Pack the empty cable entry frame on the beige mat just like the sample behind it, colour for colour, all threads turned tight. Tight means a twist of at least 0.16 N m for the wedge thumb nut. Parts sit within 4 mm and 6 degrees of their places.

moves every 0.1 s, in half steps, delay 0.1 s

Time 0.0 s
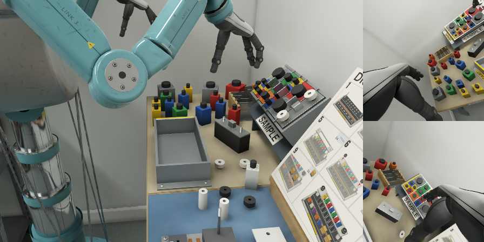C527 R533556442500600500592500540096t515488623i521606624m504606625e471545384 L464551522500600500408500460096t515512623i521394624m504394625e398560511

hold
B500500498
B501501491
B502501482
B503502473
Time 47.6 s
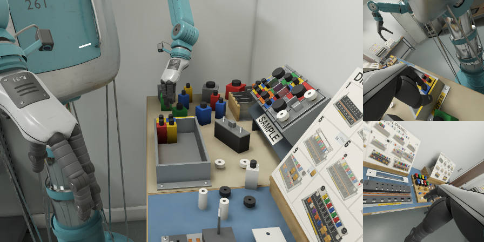C527 R464556327500600500577500436096t515488623i521606624m504606625e384545356 L490598481497600499528502596007t515470624i515437626m507457571e489508561

L492502574502492499500e383516552
L493500582502490499500m500499502e332548548
L490500592502488499500e313556527
L489502599502488499500e327548502
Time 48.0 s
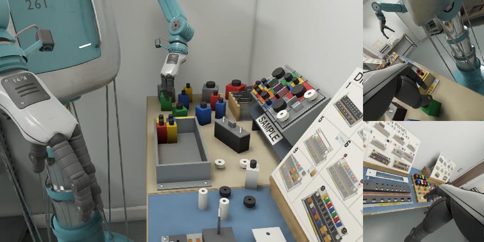C527 R464556327500600500577500436096t515488623i521606624m504606625e384545356 L488598498498600499520501598007t515469624i515437626m507457573e459512570

L488502601502488499500e355536485
L488502603502488499500e386526477
L491502604502486499500e408526471
L492502602502486499500e427532466
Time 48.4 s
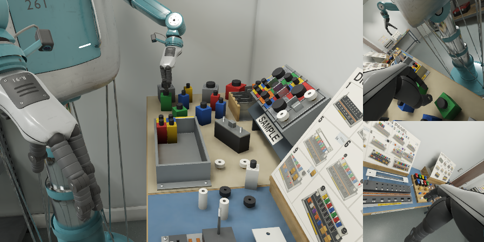C527 R464556327500600500577500436096t515488623i521606624m504606625e384545356 L486598520499600499511501599008t515469624i515437626m507457574e432518566

L491502598500488500500e443538462
L490502585500490500500e460540464
L494502562503492501500e478534472
L498502539503494501500e490526480
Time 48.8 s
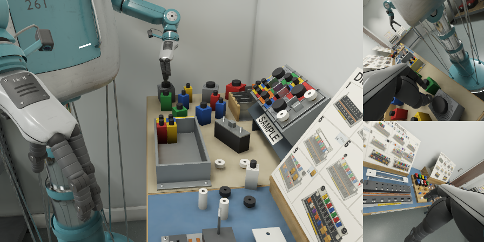C527 R464556327500600500577500436096t515488623i521606624m504606625e384545356 L484598538500600498503502600008t515469624i515437626m507457574e424524560

L500502517e496520484
Le499518487
hold
Le499512492
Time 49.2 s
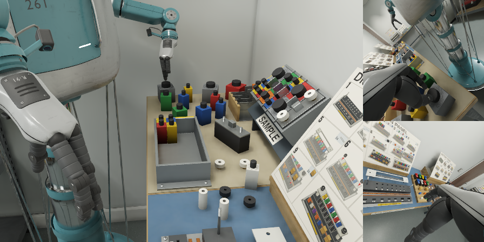C527 R464556327500600500577500436096t515488623i521606624m504606625e384545356 L484598543500600499501501600008t515469624i515437626m507457574e422529556

L500500500
hold
hold
L500504500t500505500i500496500e500508494
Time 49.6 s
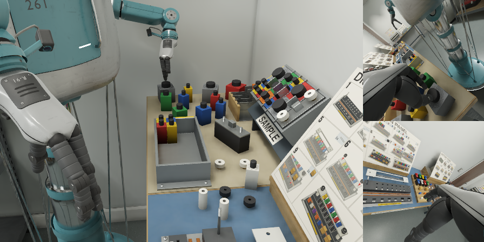C527 R464556327500600500577500436096t515488623i521606624m504606625e384545356 L484598543500600500501500600008t515469624i515437626m507457574e422530556

L500506500t500510500i500490500e499516487
L500506500t500514500i500487500e501518487
L500506500e500514489
L502508499e501510491
